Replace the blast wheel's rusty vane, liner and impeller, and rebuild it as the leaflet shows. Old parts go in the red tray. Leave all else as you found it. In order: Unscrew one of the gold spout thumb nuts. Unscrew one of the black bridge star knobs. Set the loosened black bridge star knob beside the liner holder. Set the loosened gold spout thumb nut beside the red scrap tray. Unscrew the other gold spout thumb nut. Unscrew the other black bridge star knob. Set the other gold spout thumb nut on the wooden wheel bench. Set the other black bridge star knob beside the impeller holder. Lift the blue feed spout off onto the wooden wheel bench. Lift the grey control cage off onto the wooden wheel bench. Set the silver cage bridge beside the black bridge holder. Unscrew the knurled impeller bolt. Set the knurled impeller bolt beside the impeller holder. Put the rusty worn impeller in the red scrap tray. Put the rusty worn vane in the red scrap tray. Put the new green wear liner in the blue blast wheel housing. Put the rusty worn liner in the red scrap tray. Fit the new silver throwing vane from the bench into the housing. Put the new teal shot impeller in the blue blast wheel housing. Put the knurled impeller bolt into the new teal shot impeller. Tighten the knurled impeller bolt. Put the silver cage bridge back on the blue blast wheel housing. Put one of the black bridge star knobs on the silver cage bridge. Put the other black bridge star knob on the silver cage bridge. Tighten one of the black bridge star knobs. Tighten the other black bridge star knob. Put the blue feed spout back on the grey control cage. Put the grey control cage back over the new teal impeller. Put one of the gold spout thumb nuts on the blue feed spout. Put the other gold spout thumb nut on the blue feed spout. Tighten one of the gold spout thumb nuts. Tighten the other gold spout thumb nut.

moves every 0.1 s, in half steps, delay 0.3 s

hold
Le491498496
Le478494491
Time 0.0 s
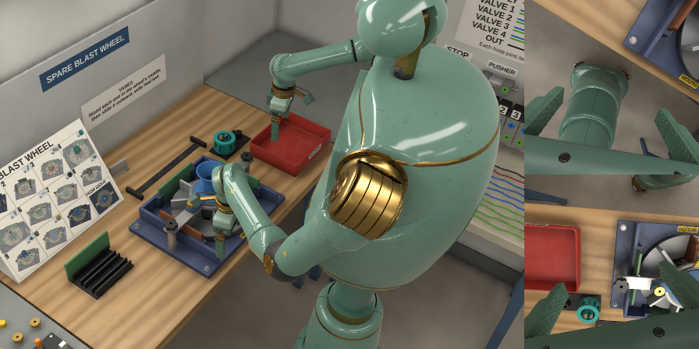C544 R529801610500600501470501405110e596719603 L494815508500600500530500595110e525753443

Le473492487
R501498498 L501498498
R501498498
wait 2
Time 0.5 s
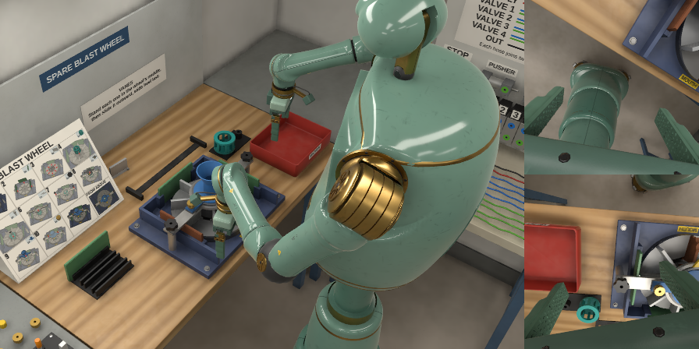C544 R529801610500600501470501405110e596719603 L494815508500600500530500595110e521752441

hold
hold
B502498499
B506493495
B511485490
B516478486
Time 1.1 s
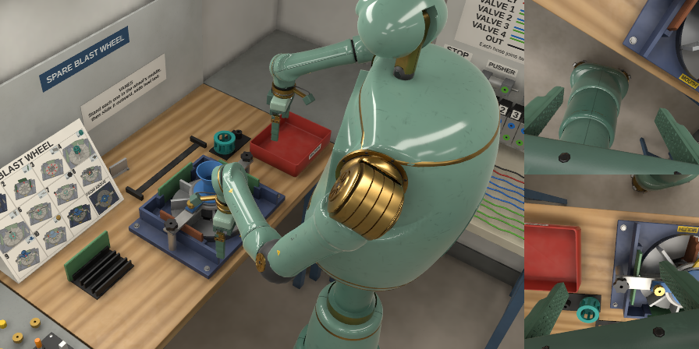C544 R530801610500600501470501405110e596719603 L494815508500600500530500595110e521752441

B521471482
B525466479
B527463476
L500500500 B529461475
B529460475
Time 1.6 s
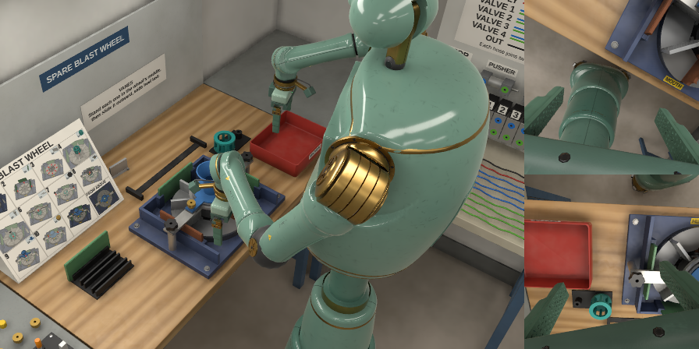C544 R531801622500600501466501406110e598719612 L492815521500600500534500594110e516752453

B529460475
B527464477
B524468479
B519473483
B515480487
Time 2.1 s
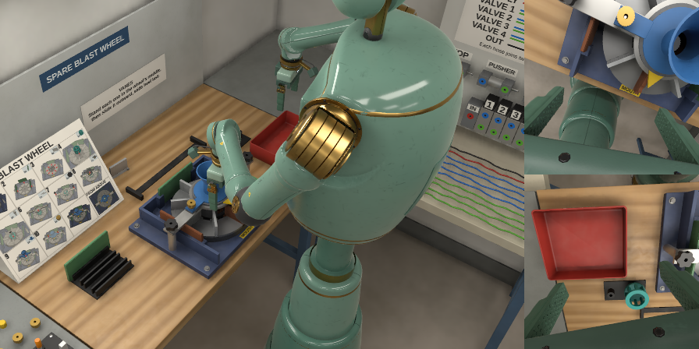C544 R537801649501600501458501409110e602719633 L489815553500600500542500591110e507752483

B510487492
hold
hold
hold
hold
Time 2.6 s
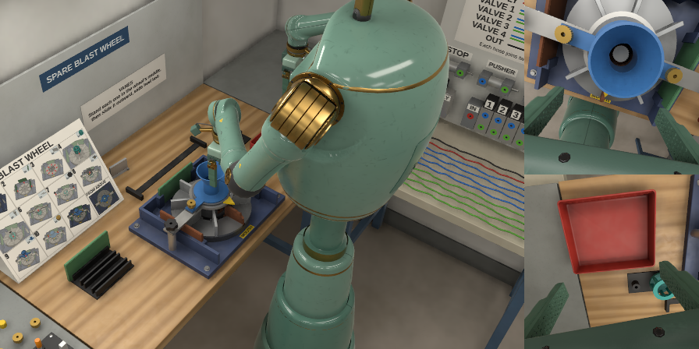C544 R542801667500600501453501412110e606719646 L489815573500600500547500588110e503752501

hold
hold
hold
hold
hold
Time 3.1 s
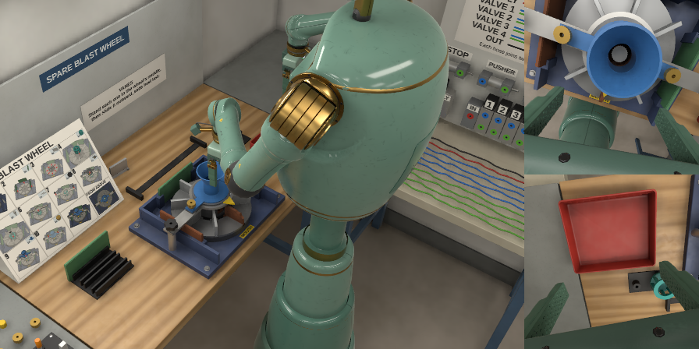C544 R542801666501600501453501412110e606719647 L489815573500600500547500588110e503752502

L500498500500502500500
L500494506502512501500
L501488515504528501500
L502482522506546502500e473488505
L503478525507562503500e461480507
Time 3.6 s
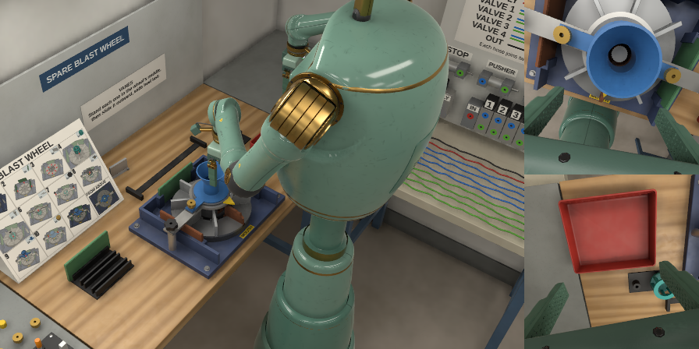C544 R542801666501600501453501412110e606719647 L489815573500600500548500588110e503752502

L503476525507576505500e455476504
L506476524507588505500e452472507
L509478516502596505500e448468508
L507482505500600504500e447464505
L504488495499598504500e447462503
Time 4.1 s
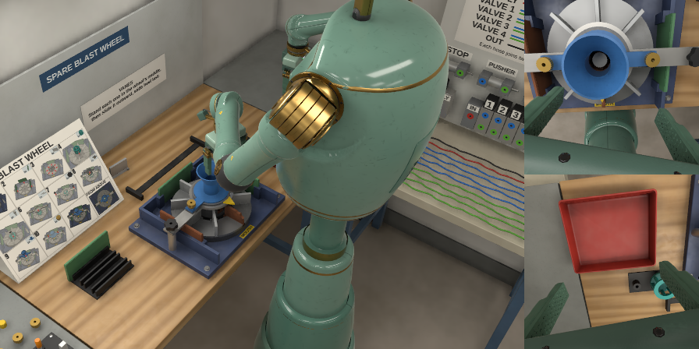C544 R542801666501600501453501412110e606719647 L489810578499600505582498558110e495748503

L501492485496594505500e450460502
L498496478492588503500e454460504
L493500474491576501500e461464502
L493502474492562499500e468468500
L491502477494546500500e477474500
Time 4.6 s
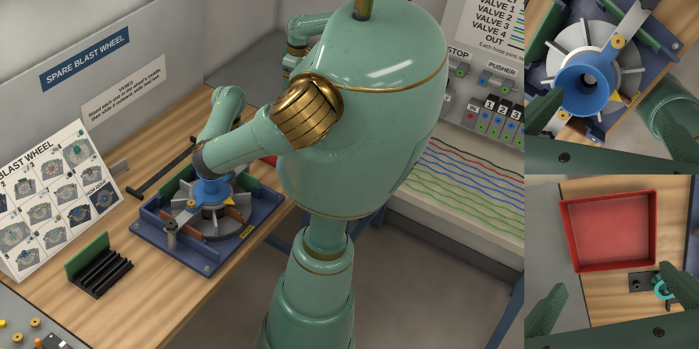C544 R542801666501600501453501412110e606719647 L491806579499600506596503473110e482739504

L494500483496532500500e483482500
L497500490498516499500
hold
hold
R493498491500502500460 L496500494500508500460
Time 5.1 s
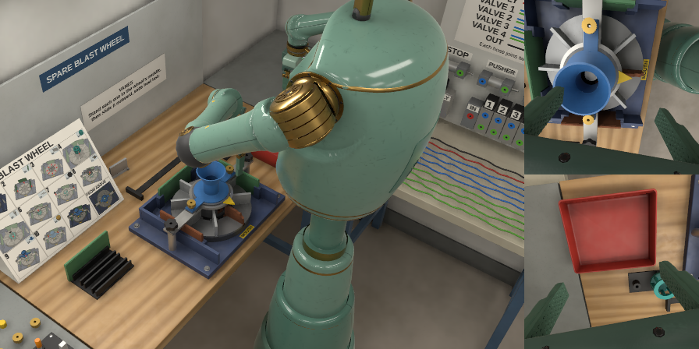C544 R542801666501600501453501412110e606719647 L489807573500600500570501429110e474732504

R483498476500506500460 L486498486500522500460
R462500447500514500460 L466498470500546500465
R443500420500520500468 L449500455500572500500
R430500403500526500500 L436504443500592500500
R425498399500528500500 L431512439500600500500
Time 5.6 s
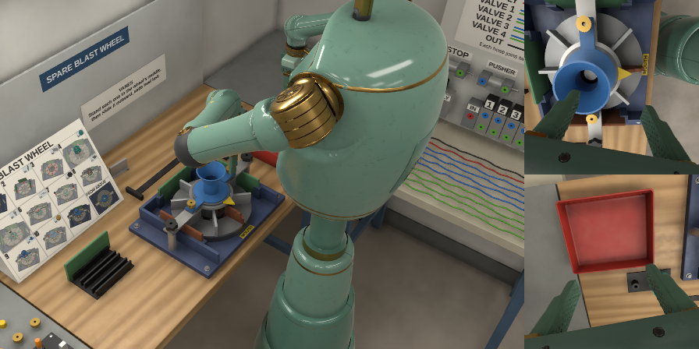C544 R541801664501600501451501413070e606720647 L488807572500600500563500422070e473731503

R425498399498528499500 L429536439500602500500
R425500399500526500500 L429564439500604500500
R425504399500526500500 L432582438500604500500
R425514399500528500500 L431588439500602500500
R425542399499528502500e424558435 L434580443499596502500
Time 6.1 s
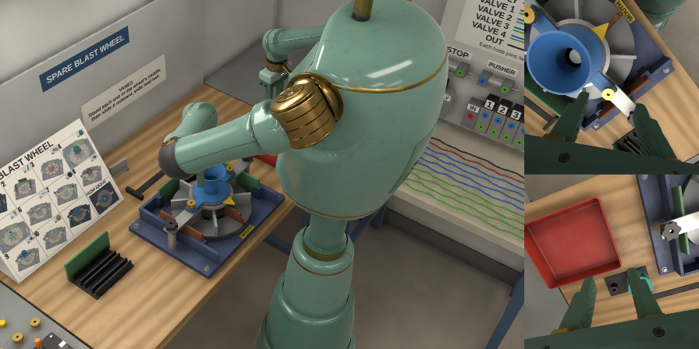C544 R523801641501600501433501426038e594731642 L472810558500600500489500401054e466729490

R425570399499528502500 L442564450501584503500
R430590398499528502500 L462540466502558501500
R433596406499526502500 L481520482502532501500
R452590430499518502500 L493506495
R470576456501512503500
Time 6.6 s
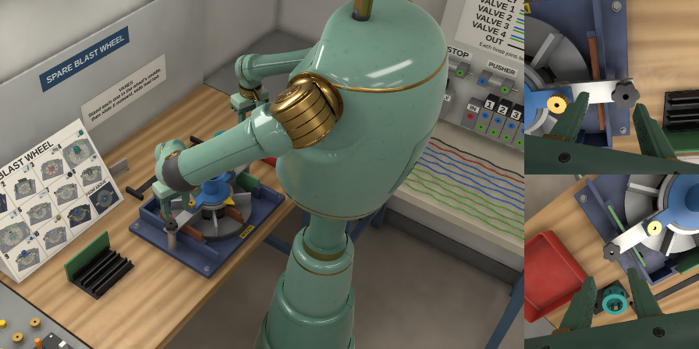C544 R503809614501600500417501445038e574745627 L454831543500600499417500445054e469734486

R487550482
R497526497 L502500501
hold
hold
R502500501
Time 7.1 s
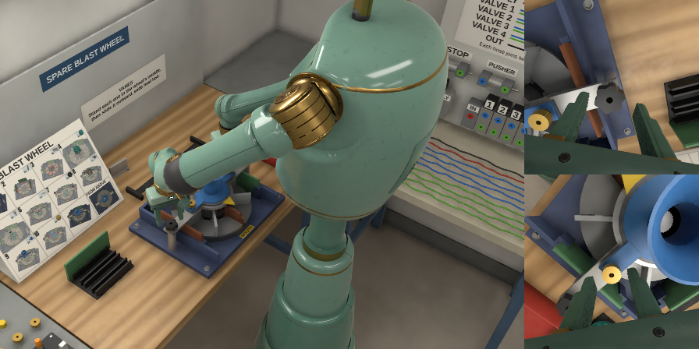C544 R492830598500600500409501458038e559751610 L452834540500600500410500457054e470735485

hold
L500498500
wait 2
Re500506504 Le494500498
hold
Re502512505 Le491506495
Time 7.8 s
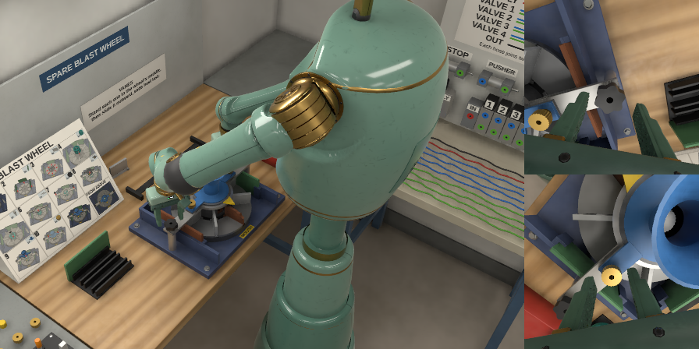C544 R492831598500600501409500458038e559752609 L452834541500600500410500457054e470735485

Re504516506 L502498501e490508492
Re503520508 Le489510489
Re503518508 Le489510489
R500498500e503520508 Le489512489
Re504524506 Le489512489
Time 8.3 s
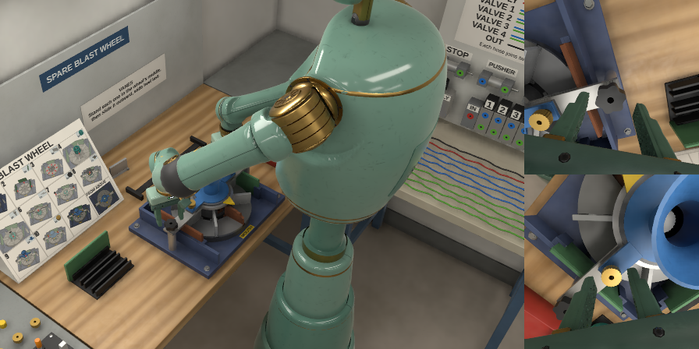C544 R492831598499600500409500458038e560754610 L452834541500600500410500457054e468736484

Re504526506 L501498498e487514489
Re503526508 Le487514489
Re503528510 Le487516489
Re503530510 Le487518489
R500498500e501532509 Le485518488
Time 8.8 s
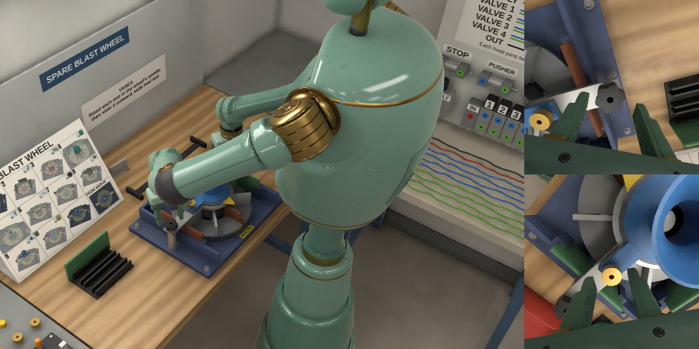C544 R492831598499600500409500458038e561760612 L452833541500600500410500457054e465739481

Re501534509 Le485518488
Re500536511 Le485520488
R503500499499500497500e498536510 L502498501e485522488
Re498538510 Le487522489
R500498500e496538509 Le486520491
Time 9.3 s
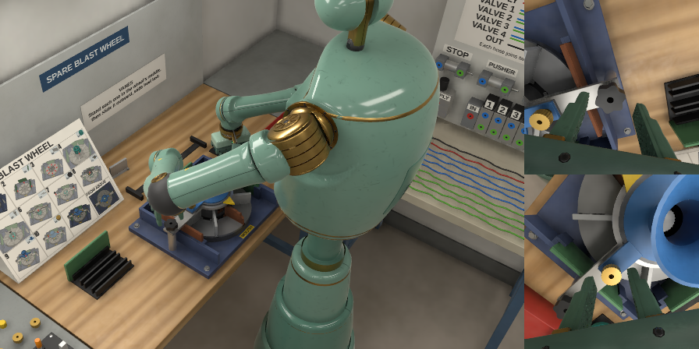C544 R492831598499600501409499458038e562768615 L452833541500600500410500457054e462743477

Re496538509 Le486522491
Re496536511 Le486522491
Re495536513 Le486520491
Re493536512 Le486520492
Re493536512 Le488522493
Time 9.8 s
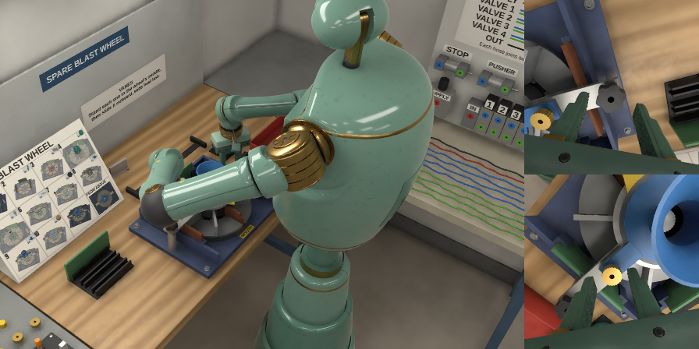C544 R492831598500600500409500458038e562778618 L452833541500600500410500457054e458749474

Re491532514 Le488522493
Re490530515 Le490520494
Re489528517 Le489520496
R502500501e487528518 Le489520496
Re486526520 Le489520496
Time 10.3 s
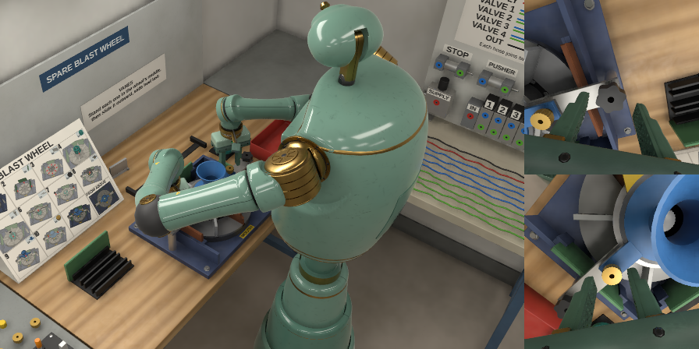C544 R492831598500600500409500458038e560787621 L452833541499600500410499457054e455754472

Re485524522 Le489520496
Re483520523 Le488520498
Re481518527 L503500499e488520498
Re480516529 Le488520498
Re480512529 Le488520498
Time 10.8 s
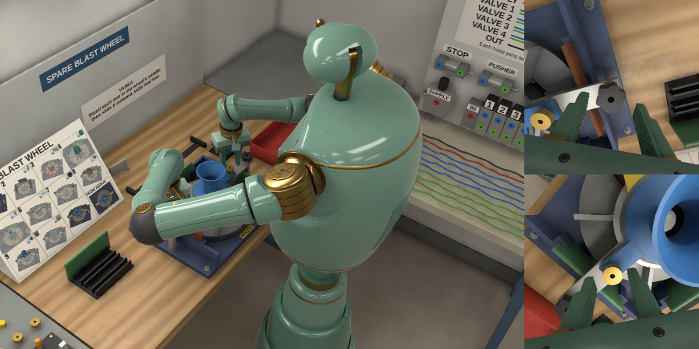C544 R492831598500600500409500458038e557794626 L452833541499600500410499457054e451759470

Re480510529 Le490518498
R500500500500498500500e479508528 Le489518500
Re479508528 Le489518500
Re479506528 L502500501e489518500
Re479504526 Le489518500
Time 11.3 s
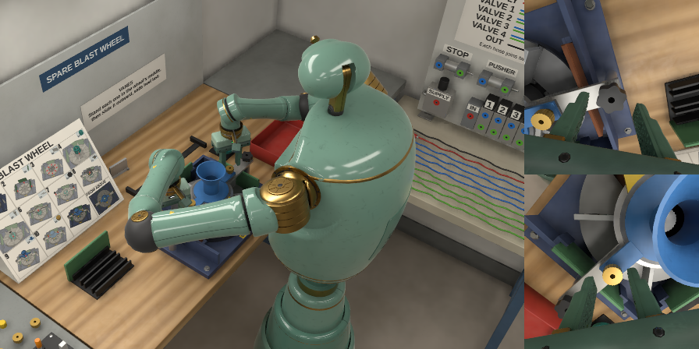C544 R492831598500600500409500458038e552798633 L452833541499600500410499457054e449764469

Re480504524 Le489518500
R502500501e478504524 Le489518500
Re478504524 Le489518500
Re478504524 Le489518500
Re479500522 L502500501e489516502
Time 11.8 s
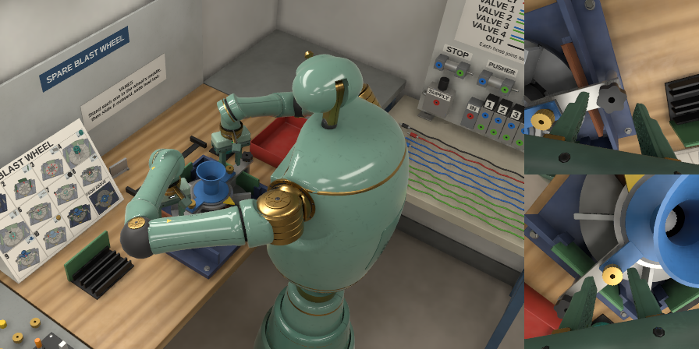C544 R492831598499600500409500458038e546799640 L452833541499600500410499457054e446769468

Re482496519 Le490514503
Re485492516 Le493510502
Re488492515 Le493510502
Re489492513 L501502498e493510502
Re489494511 Le496510500
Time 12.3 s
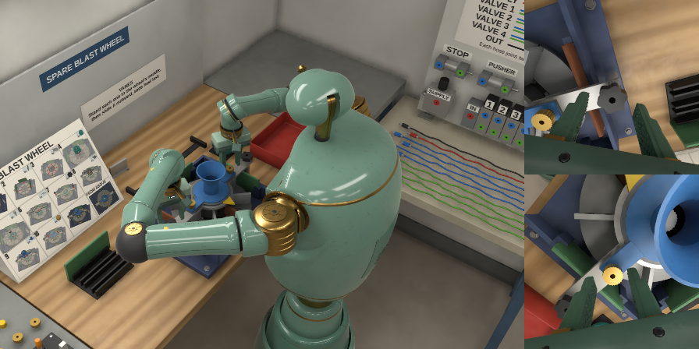C544 R492831598499600500409500458038e541800646 L452833541499600500410499457054e443774468

Re492494510 Le496508500
R503502499501500498500
Re493496506 Le497504501
hold
Re496500505 Le497506501
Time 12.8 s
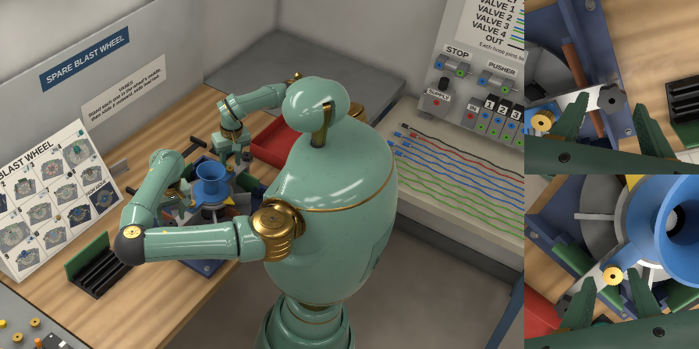C544 R492831598499600500409500458038e538798650 L452834541499600500410499457054e441776468

L500500500
hold
hold
hold
R497512501499502502500 L502512501499502497500
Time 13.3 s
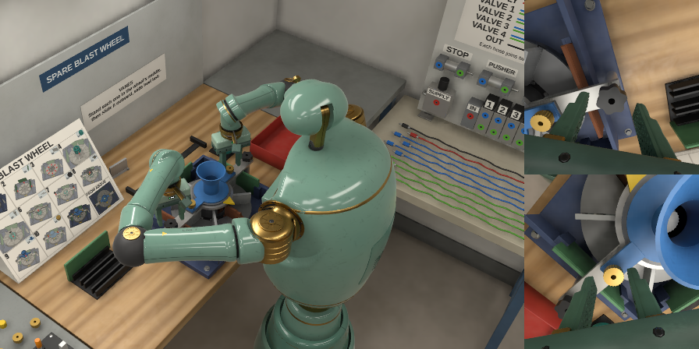C544 R492831598500600500409500458038e537797651 L452834541499600500410499457054e441777469

R497522503e507512503 L502522501499504497500
R497524503e507508503 L500526500
R499520502e506504502 L500524500
R501514498e504502501 L500518500
R501510498e503500503 L501512498
R500504500
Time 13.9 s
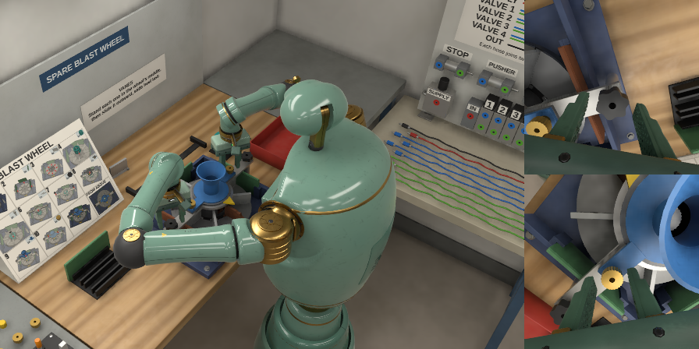C544 R491835599500600500409500459038e538799651 L452837541501600499409500459054e441779469

hold
L502500501
R501500498500500500462 L502500501500500500460
L500500500500500500460
L500500500500500500460
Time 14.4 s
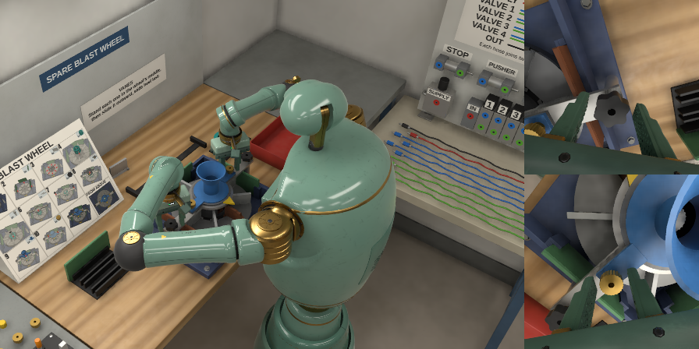C544 R491837599499600500409500458038e539799651 L452840541501600499409500459054e441781469

L502500501500500500490
L502500501500500500490
L502500501500500500490
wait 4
R500500500499452502500e502500501 L502498501502454501500
R502500501501404503500 L502498501502408501500
R502498501501380503500 L503498499500386500500
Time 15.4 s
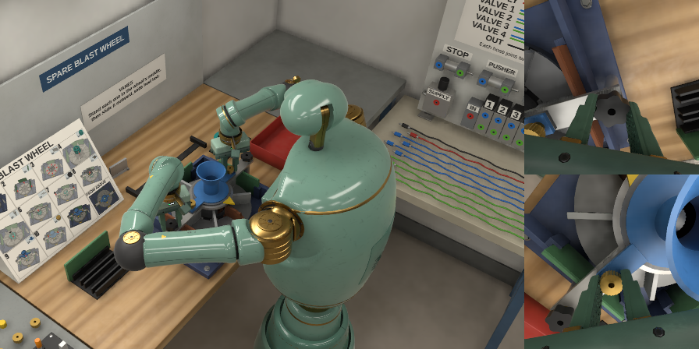C544 R491837599499600500409500458023e539799651 L452840541500600499409500459035e441781469

R502498501499378502500e502538488 L503498499498384499500
R500498500499378502500e502530490 L503498499499382497500
R500498500499378502500e503512497 L503498499501384498500
R502498501499378502500e504500501 L502498501500384500500
R502498501499378502500e504500501 L502498501498384499500
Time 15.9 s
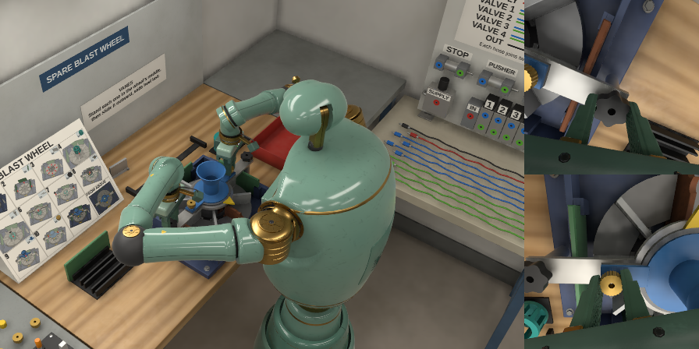C544 R491837599499600500475500403023e539803650 L451840541500600500471500404034e441777469

R502498501499378502500e502500501 L502498501499382497500
R502498501499378502500e502500501 L502498501501384498500
R502498501499378502500e500500500 L502498501498384499500
R502498501500378500500e499498502 L502498501498384499500
R501498503500378500500e499496502 L502498501499384497500
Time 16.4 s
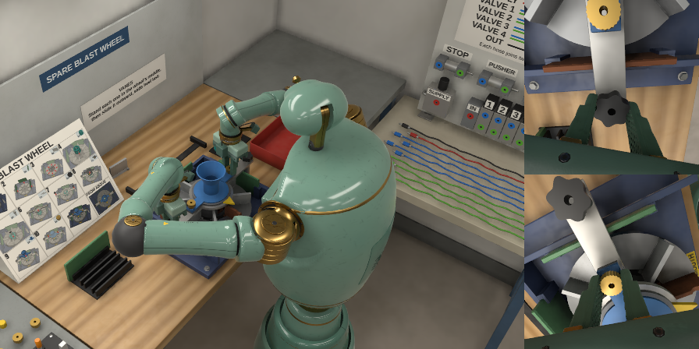C544 R491837598499600500576500435023e539804649 L452840541501600501569500428034e441769470

R501498503500378500500e499496502 L502498501499384497500
R501498503499378502500e499496502 L502498501499384497500
R501498503499378502500e499496502 L502498501499384497500
R501498503499378502500e500496500 L502498501499384497500
R501498503499378502500e500498500 L502498501501384498500
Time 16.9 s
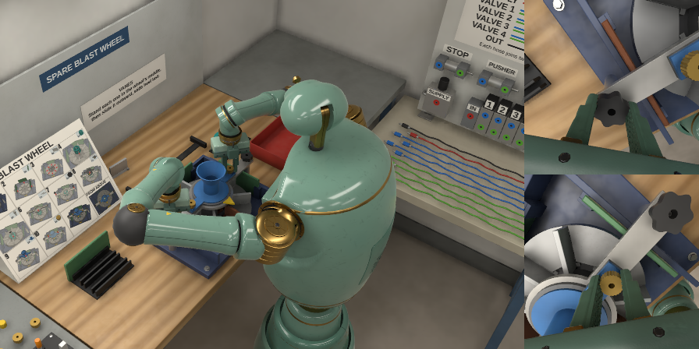C544 R492837598500600500592500539023e539804649 L451840541499600501597500525034e442762472

R501498503499378502500e500500500 L502498501501384496500
R501498503499378502500e502502501 L502498501501384496500
R501498503499378502500e502502501 L502498501501384496500e504480506
R501498503499378502500e504500501 L502498501501390496500e503490503
R501498503499378502500e504500501 L502498501501430496500
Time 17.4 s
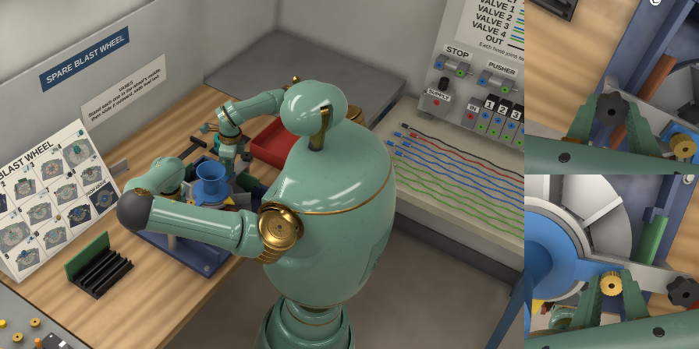C544 R492837599501600501506499600023e538803649 L451840540499600500526500596034e444753475

R501498503499386502500e504502501
R501498503499426502500 L502498501503496499500
hold
R501498503500496500500
hold
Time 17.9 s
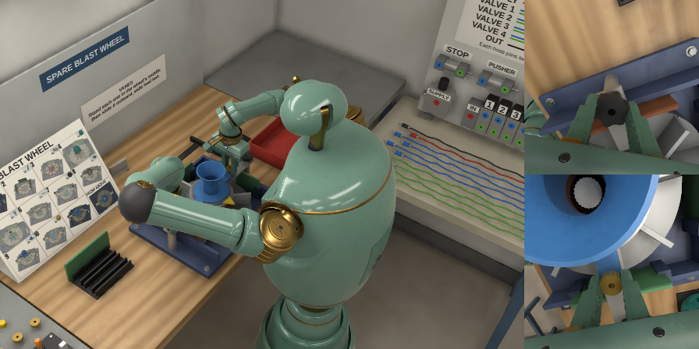C544 R492837599500600501416499555023e538803649 L451840540499600500465500594033e445749477

hold
hold
hold
L504496501
hold
hold
R502500501500500500500
hold
hold
hold
R502498501500500500500
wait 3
R502498501500538500512 L503496503503534499516
R502498501501576498500 L503498503502572501500
R502498501501602498500 L500500500502600501500
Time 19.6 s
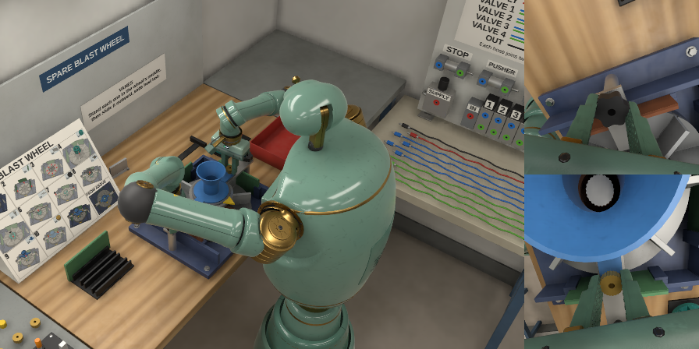C544 R492837599500600501413499549023e538804649 L451840540499600499465500593033e445749477

R500498500500616500500e500466511 L501502498500614500500
R500500500500622500500 L500500500500620500500
R503500499500622500500 L502500501500622500500
R502498501500622500500 L500500500502624501500
R503498499501622498500e500468506 L501500498502624501500
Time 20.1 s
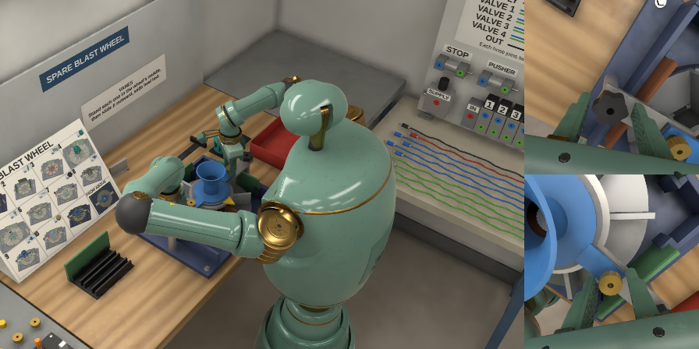C544 R491837599500600501474499597035e538797651 L452840541500600500539500592049e443755474

R501498498501622498500 L501498498500622500500
R501500498500622500500 L502498501499622502500
R500498500500624500500 L502500501499622502500
R500498500500622500500 L500500500500622500500
R500498500501622498500 L500498500500622500500
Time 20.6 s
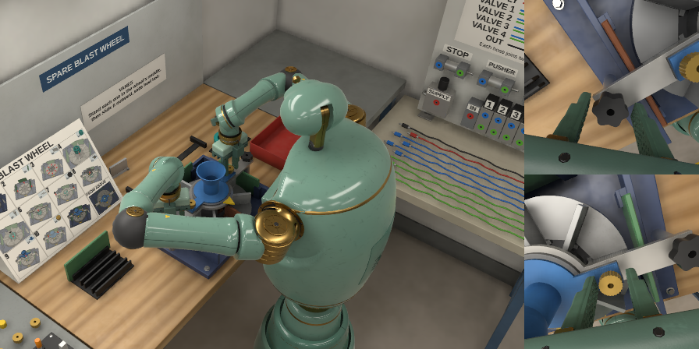C544 R492837599501600500575499566035e538788653 L452840541501600500600499505049e442764471

R501500498501622498500e499474502 L501498498502622501500
R500498500500622500500 L501500498502622501500
R502498501500624500500 L500500500500624500500
R502498501500624500500 L502500501500622500500
R501500498501624498500 L502500501502624501500
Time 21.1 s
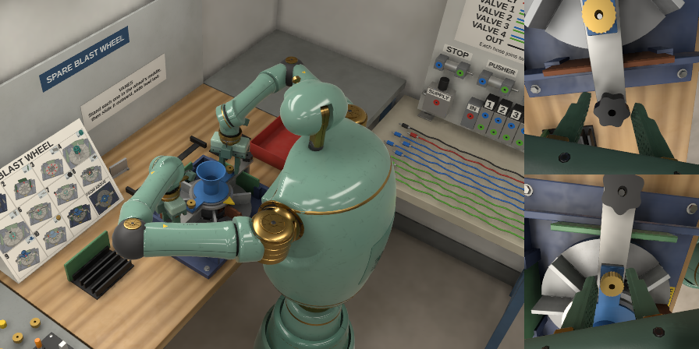C544 R492837599500600499592500461035e538779654 L452840541501600500548500412049e441772470

R501498498501622498500 L500498500502624501500
R500498500500622500500 L501498498500622500500
R502498501500622500500e498476495 L501500498500622500500
R500498500500622500500 L502500501502622501500
R500500500500622500500 L500500500502622501500
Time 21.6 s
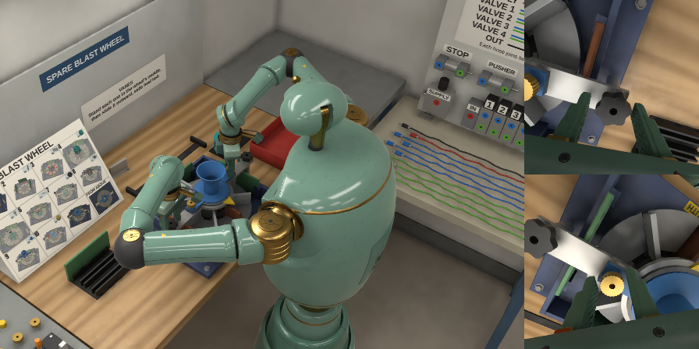C544 R491837599499600500505500400035e537770654 L452840541501600500441500419049e441780469

R500500500500614500500 L500500500500614500500
R502498501500572500500 L501500498500572500500
R502498501500528500500 L502498501500528500500
hold
hold
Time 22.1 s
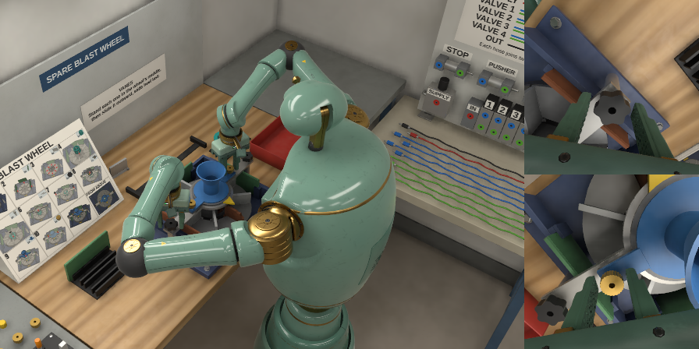C544 R491837599499600501415499447035e537762652 L452840541500600499401500511049e441788469

hold
hold
L501500498
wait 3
R501500498500494500465 L499500497499494502460
R499500497500480500500 L499502497501480503460
R501500498500442500500 L501502498502442501464
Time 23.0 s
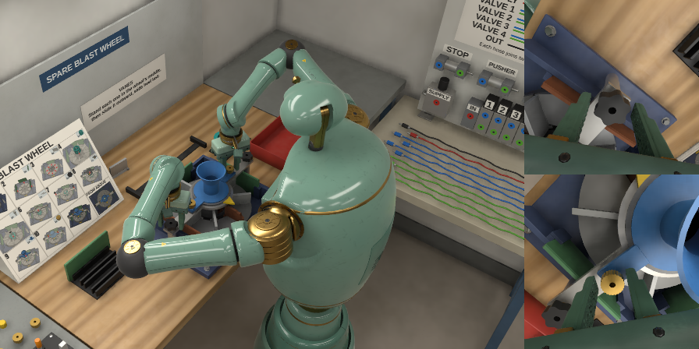C544 R492837599499600501413499451035e537761652 L452840541500600500401500516049e441788469

R501500498498404499500 L501502498500404500500
R501500498498384499500 L501502498500386500500
R503500499500382500500 L501502498500382500500
R503500499499382502500 L501502498500380500500
R503500499497380501500 L501502498500378500500
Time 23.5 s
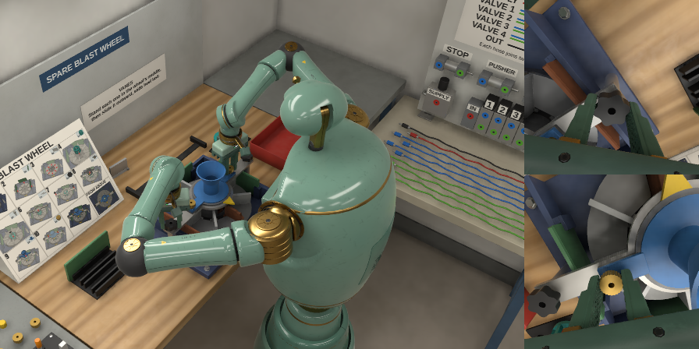C544 R491837599499600500438500421024e537764652 L452840541500600500403500477036e441786469

R503500499497380501500 L503502499500380500500
R503500499498382499500e504538506 L503502499501380498500
R502500501498382499500 L503502499501380498500
R502500501498382499500 L503502499501380498500
R502500501498380499500 L503502499501380498500
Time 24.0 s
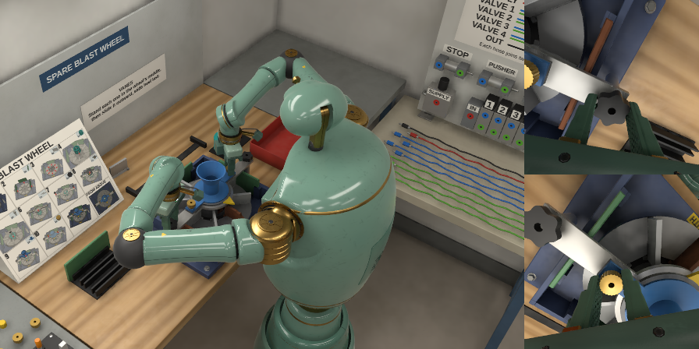C544 R491837598499600500540500408024e537772654 L451840541500600500474500404036e441778469

R502500501498382499500 L503502499500380500500
R502500501498382499500 L502502501500380500500
R502500501498380499500 L502502501500380500500
R501500503498380499500e501538496 L502502501500382500500
R499500502497382501500 L502502501501382498500
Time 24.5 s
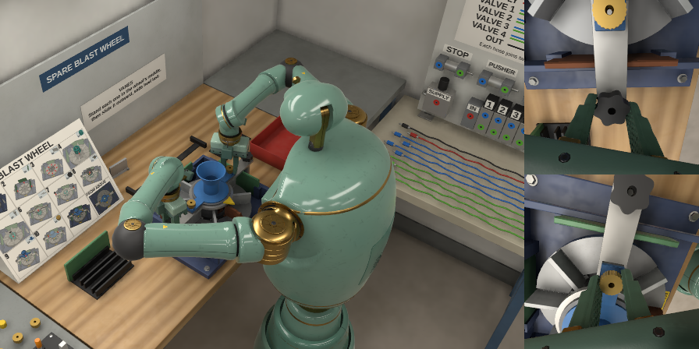C544 R491837598501600500600499492024e538781654 L451840540500600500573500431036e441771469

R499500502497382501500 L502502501501380498500
R499500502499382502500 L500502500501380498500
R499500502499382502500 L500502500501382498500
R499500502497380501500e503540493 L500502500501382498500
R498500499497382501500 L500502500501382498500
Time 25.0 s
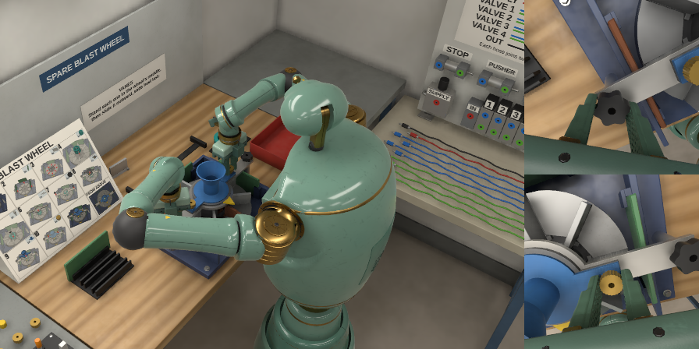C544 R492837598502600500554499584024e538789653 L452840540499600500595500532036e442764471

R498500499497382501500 L500502500501380498500
R498500499497382501500 L500502500503380499500
R498500499497388501500e505544487 L498502499502388501500e511464515
R498500499497430501500 L498502499500430500500
R498500499497472501500 L498502499500472500500
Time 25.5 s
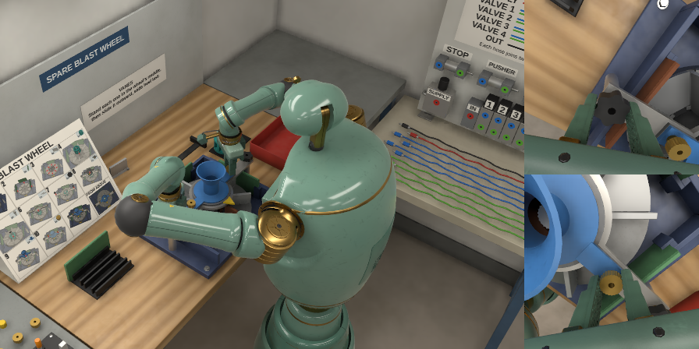C544 R492837599501600502451499587024e537798651 L452840540499600500517500599036e443756474

hold
hold
L500500500500500500500
hold
hold
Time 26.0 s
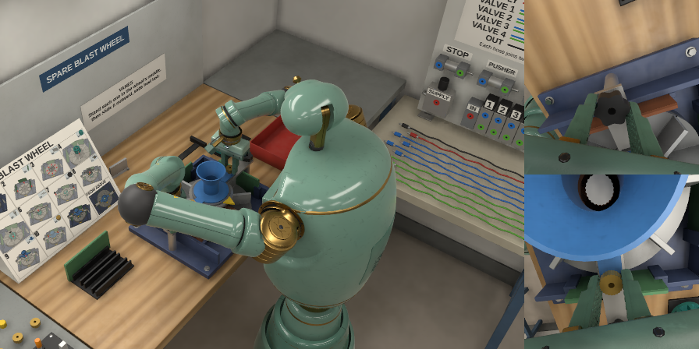C544 R492837599500600501413499550024e538804649 L452840541499600500463500593036e445750476

hold
R501500498500538500511 L498500499500538500513
R501500498498576499500 L498500499502576501500
R501500496498602499500 L501502498503602499500
R501498498500616500500e500468511 L501500498500616500500
R501498498501622498500 L500500500499622502500
R500498500501624498500 L500500500501624503500
